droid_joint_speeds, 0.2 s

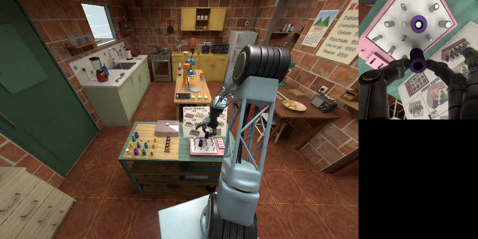R joints 30 32 8 113 0 33 -51, 628 -234 1022, 7 4 -100, 88 46 8, 28, tips 0 -27 175, 30 95 177, 0 24 178, -30 95 176. Torso joints 605. Base. Head -15 41. Camera 22 180 1765, 73 -20 -65, -27 -96 0

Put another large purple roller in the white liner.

[-0.01, 0.07, -0.01, 0.01, -0.01, -0.08, 0.01, 0.91, 0.000, 0.000, 0.000, 0.000, 0.000, 0.000, 0.000, 0.000, 0.000, 0.000, 0.000, 0.000, 0.000, 0.000, 0.000, 0.00, 0.00, 0.00]
